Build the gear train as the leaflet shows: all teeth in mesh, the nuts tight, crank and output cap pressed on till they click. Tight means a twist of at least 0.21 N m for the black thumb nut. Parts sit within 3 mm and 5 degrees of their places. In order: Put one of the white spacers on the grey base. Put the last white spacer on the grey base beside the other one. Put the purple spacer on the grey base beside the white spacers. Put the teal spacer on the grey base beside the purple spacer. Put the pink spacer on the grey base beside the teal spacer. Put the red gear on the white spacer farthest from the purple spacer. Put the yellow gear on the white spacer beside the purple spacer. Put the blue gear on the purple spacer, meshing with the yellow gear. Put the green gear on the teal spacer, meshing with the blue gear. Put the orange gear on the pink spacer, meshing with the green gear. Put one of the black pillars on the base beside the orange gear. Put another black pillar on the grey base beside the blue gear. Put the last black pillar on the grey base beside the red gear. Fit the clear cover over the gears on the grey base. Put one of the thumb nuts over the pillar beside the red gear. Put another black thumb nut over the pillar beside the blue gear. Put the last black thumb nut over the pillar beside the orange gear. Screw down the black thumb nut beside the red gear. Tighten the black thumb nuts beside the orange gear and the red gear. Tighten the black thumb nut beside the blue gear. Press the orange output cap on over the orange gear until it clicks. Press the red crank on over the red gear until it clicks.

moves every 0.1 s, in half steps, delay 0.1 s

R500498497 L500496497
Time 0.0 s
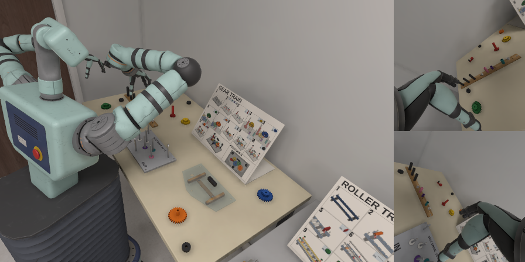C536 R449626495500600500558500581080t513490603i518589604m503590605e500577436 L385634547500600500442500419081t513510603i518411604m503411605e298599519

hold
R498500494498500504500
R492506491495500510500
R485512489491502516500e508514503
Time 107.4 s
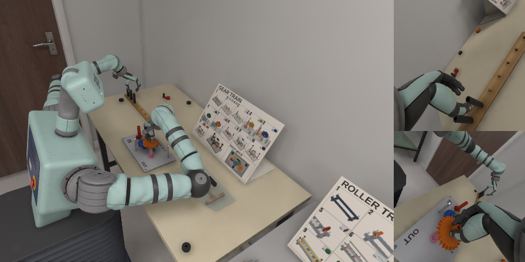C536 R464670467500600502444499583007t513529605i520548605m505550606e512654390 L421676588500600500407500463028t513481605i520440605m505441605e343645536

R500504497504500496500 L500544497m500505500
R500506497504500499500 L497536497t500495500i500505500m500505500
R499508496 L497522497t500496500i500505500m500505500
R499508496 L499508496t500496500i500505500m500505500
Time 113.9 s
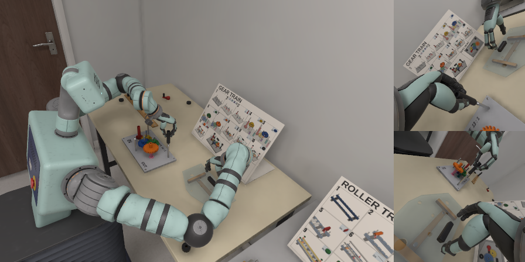C536 R532683430501600500444501583063t513501605i520577606m505577605e512659352 L483663468500600500407500462008t513472604i519450605m505451605e424632523

Lt500488496m500506498
Rt500497500i500504500m500502500
Rt500493500i499508500m499506501
Rt500490499i498508500m499509501
Rt500491498i498508498m498510500
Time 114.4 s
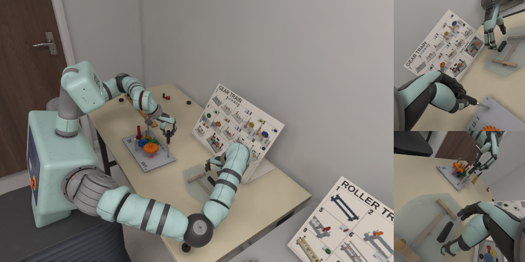C536 R532683430501600500444501583073t513497605i519584606m505581606e512659352 L483663468500600500407500462008t512471604i519451605m505451606e424632523

hold
hold
Ri500503499
hold
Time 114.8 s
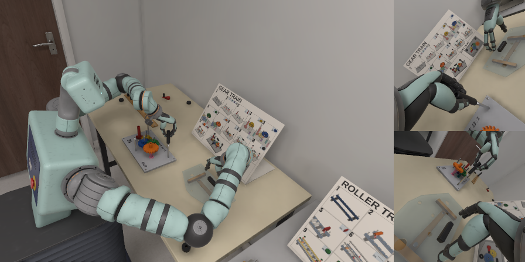C536 R532683430501600500444501583080t513490603i518586605m503589605e512659352 L483663468500600500407500462008t512471604i519451605m505451606e425632523

hold
Rt500510502i500496501m500496500 L496500498
Ri500490501m500490500 L496502498501500499500
Rt500509501m500489500 L496506498
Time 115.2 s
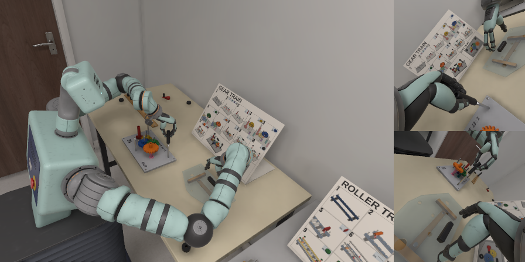C536 R532683430501600500444501583080t513493604i518585606m503587605e512659352 L483664468500600500407500462008t512471604i519451605m505451606e425632523

Rt500505500i500497499m500495500 L496508498
Ri500500499m500497500 L496510501
Rt500502500 L496512501
Rt500507501i500496501m500496500 L497518500
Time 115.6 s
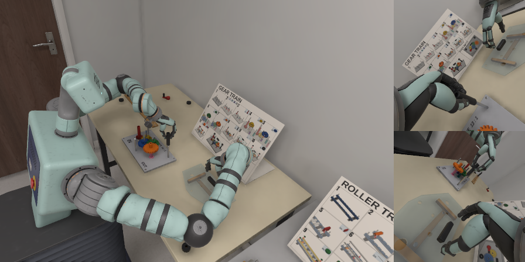C536 R532683430501600500444501583066t513500605i518579605m503579605e512659352 L483666468500600501407501462008t512471604i519451605m505451606e425634523

Rt499500500i500499500m500499500 L497526500
Rt500499500 L497540500e500546503
L497550500e500556503
L497552500
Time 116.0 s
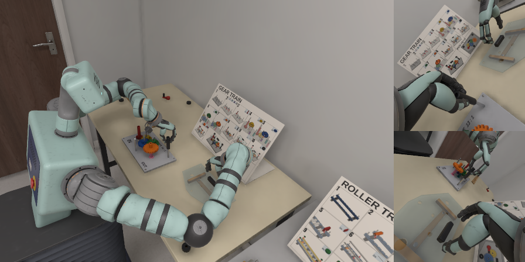C536 R532682430501600500444501583062t513503605i518577606m503577605e512659352 L483673468500600501407501462008t512471604i519451605m505451606e425639524

L497548500t501491497i500504499m500506497
L496534501t500497499i500502499m500502499
L494518500t500501500i500499500m500499500
L496506498t500501500i499499500m500498500
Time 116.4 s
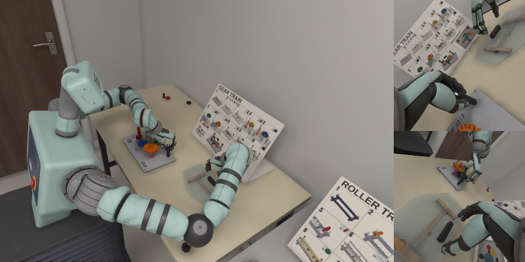C536 R532682430501600500444501583063t513501605i518577605m503578605e512659352 L483684468500600501407501462010t513472604i520450605m505450606e424649524

Lt500502500i499498500m500498500
Lt500503500i500498500m500498500
Lt500505500i500495500m500494500
Lt500504500m500495499
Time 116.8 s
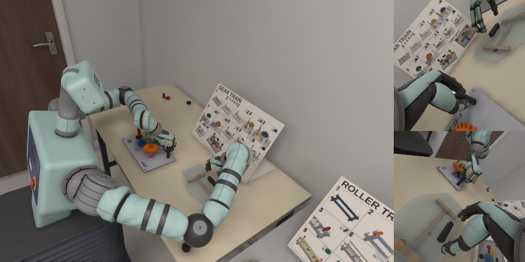C536 R532683430501600500444501583063t513501605i518578605m503578605e512659352 L483685468500600501407501462014t512474604i519447605m505448606e424649524

Lm500497499
Li501500500
hold
L497494500
L497482500
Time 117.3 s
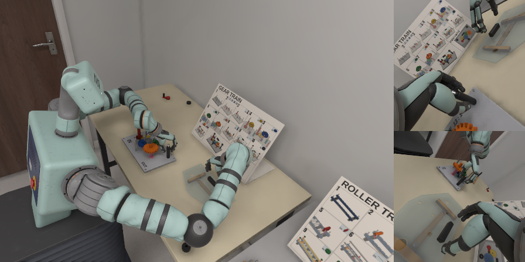C536 R532683430501600500444501583063t513501605i518578605m503578605e512659352 L483685468500600501407501462021t512478604i520444605m505444605e424649524

L499464501
L497440505
L493422514t500503500i500497500m500497500
L489438545i500496500e467478526
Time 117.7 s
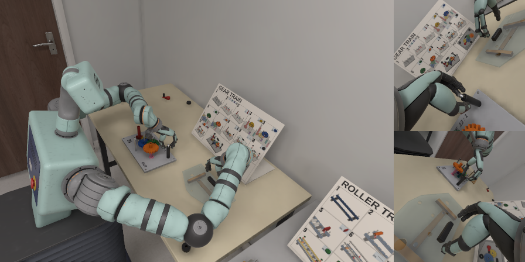C536 R532683430501600500444500583063t513501605i518578605m503578605e512659352 L482675469501600501407501462021t512478604i520444605m505444605e424639525

L485462580
L484484600
L482496604
L481498602500500500500
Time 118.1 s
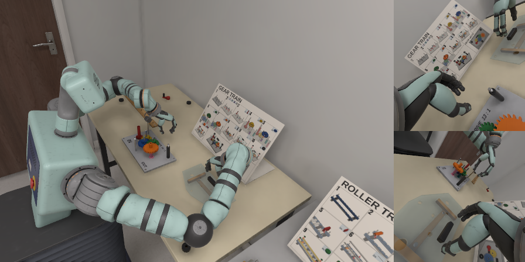C536 R532683430501600500444501583063t513501605i518578605m503578605e512659352 L480668486500600500407501462027t512480604i520441605m505441605e408642535

L483498601e429530531
L483498601e433528524
L481500602e434520519
L481498602500500500500e440514513
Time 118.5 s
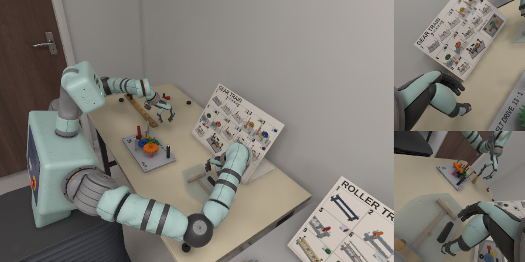C536 R532683430501600500444501583063t513501605i518578605m503578605e512659352 L476668506500600500407500463028t512480604i520441605m505441605e396646540

L478498599
L474500598
L470498599
L463498597
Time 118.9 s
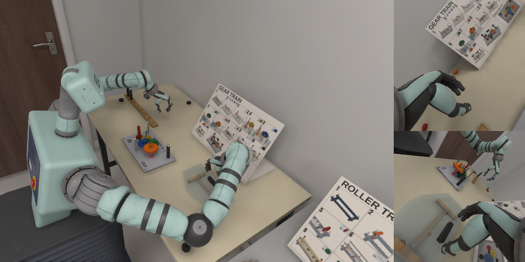C536 R532682430501600500444501583063t513501605i518578605m503578605e512659352 L471669529500600499407500463028t512480604i520440605m505441605e381648542

L457498594
L452498591
L447498587
L440498583e456500496
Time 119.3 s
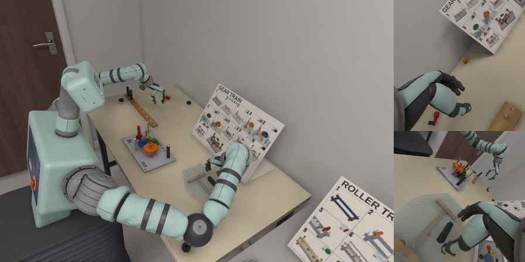C536 R532682430501600500444501583063t513501605i518578605m503578605e512659352 L461669553500600499407500463028t512480604i520440605m505441605e366646542

L434498580
L432500577
L428498572
L423498570
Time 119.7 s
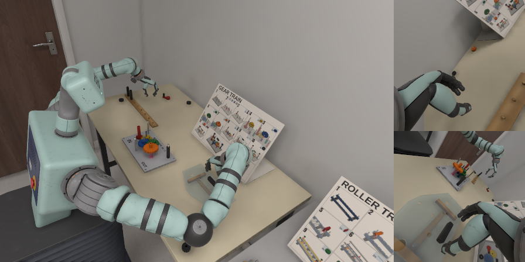C536 R532682430501600500444501583063t513501605i518578605m503578605e512659352 L446669571501600500407501463028t512480604i520440605m505441605e355643540

L421498567
L421498565
L422498566
L422498566
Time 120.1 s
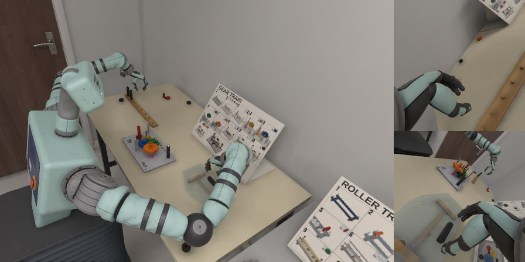C536 R532682430501600500444501583063t513501605i518578605m503578605e512659352 L428669587501600500407501463028t512480604i520440605m505441605e347640537

L427502559
L445512541
L467522524
L484518509
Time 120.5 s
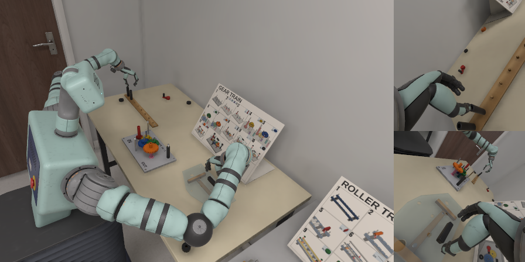C536 R532682430501600500444501583063t513501605i518578605m503578605e512659352 L415672598501600500407501463028t512480604i520440605m505441605e346642537

L494512500
L499506496
hold
hold
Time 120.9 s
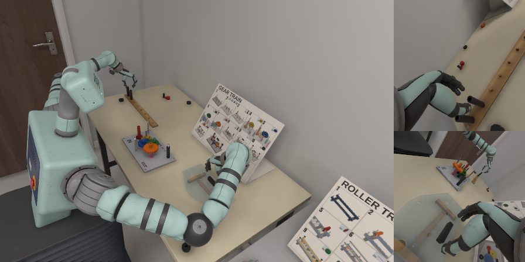C536 R532682430501600500444501583063t513501605i518578605m503578605e512659352 L413675599500600500407500463028t512480604i520440605m505441605e346643537

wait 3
L499496493
hold
hold
L500510494
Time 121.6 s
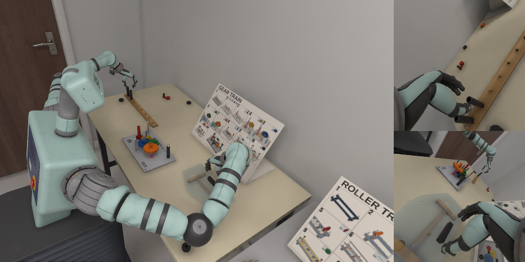C536 R532682430501600500444501583063t513501605i518578605m503578605e512659352 L414675599500600500407500463028t512480604i520440605m505441605e345643537

L500524494499500501500t501497500i500503500m500502500
L499536496t501495500i500505500m500505500
L499542496t500495500
L499534496t500495500i500505500m500505500
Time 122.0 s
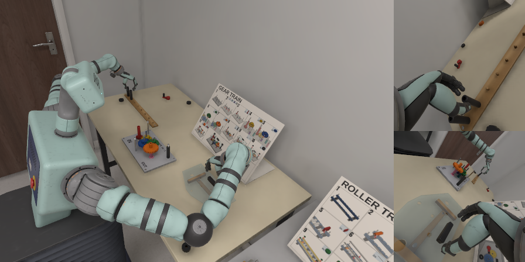C536 R532682430501600500444501583063t513501605i518578605m503578605e512659352 L414680599500600499407499463024t513478604i520443605m505442605e345646537

L499520496t500496500i500505500m500505500
Lt500496500i500505500m500505500
Lt500496500i500505500m500505500
L499496499t500499500i499500500m500501500
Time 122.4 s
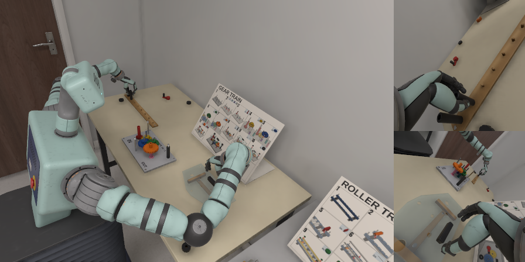C536 R532682430501600500444501583063t513501605i518578605m503578605e512659352 L414686598500600499407499463013t513474604i520449605m505448605e345648537

Lt500495498i499501499m500502498
Lt501491496i499503498m500504497
L499494496t501489496i499505498m500505497
L499482496
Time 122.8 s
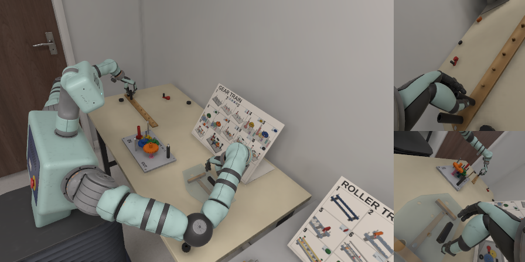C536 R532682430501600500444501583063t513501605i518578605m503578605e512659352 L414686599500600499407499463010t513472604i520450605m505449605e345649537

L498466494t500495499i500502500m500504499
L500456482500504500500
L505452469500512500500
L507464459501522499500t500494498i499503499
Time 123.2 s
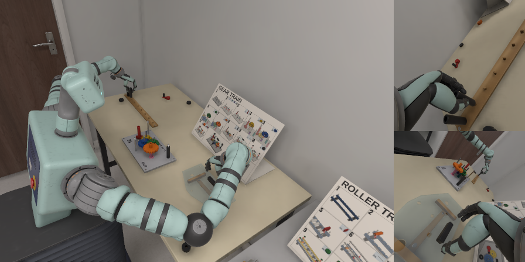C536 R532682430501600500444501583063t513501605i518578605m503578605e512659352 L415679596500600499406499465009t513471604i520451605m505449605e344644536

L509480452501530499500
L510488445500534500500t500492498m500505498
L511488440497536500500i499503499
L511488437497536500500t500491497i499504498m500506497
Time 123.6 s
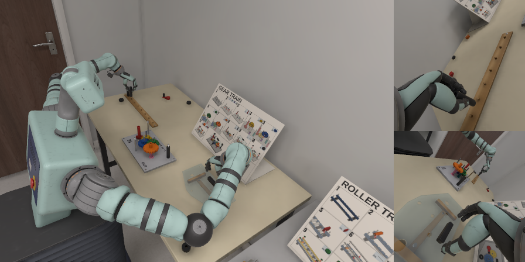C536 R532682430501600500444501583063t513501605i518578605m503578605e512659352 L417675586500600500401500487009t513471604i520451605m505449605e342644535

L511488437499536499500
L511488437499536499500t500490497i500505499
L511490437500536500500i500504499m500506498
L511490437500536500500
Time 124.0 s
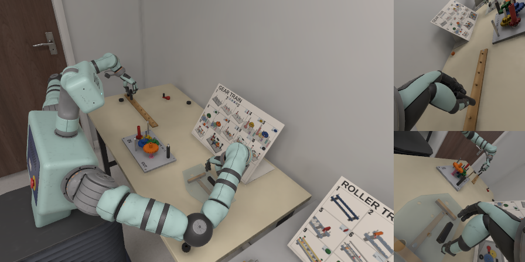C536 R532682430501600500444501583063t513501605i518578605m503578605e512659352 L421673573500600500401500515008t513471604i520452605m505449605e341644535

L512488436497536500500
L511488437497536500500
L511488437500536500500
L511488437500536500500
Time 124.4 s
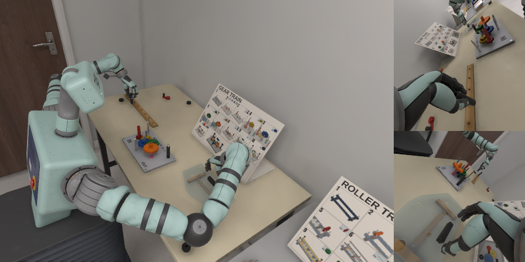C536 R532682430501600500444501583063t513501605i518578605m503578605e512659352 L424671559500600500409500541008t514471604i520452605m506449605e343644536

L512486438499536499500
L512488438497536500500
L511490437497536500500
L511488431499534499500
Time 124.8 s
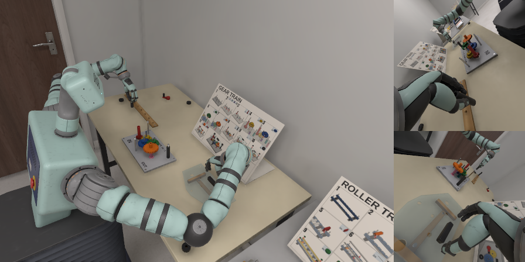C536 R532682430501600500444501583063t513501605i518578605m503578605e512659352 L427669546499600500424500564008t514471604i520452605m506449605e346644537

L515486423500532500500
L519484413500526500500
L521482404499518499500
L520482399497514500500
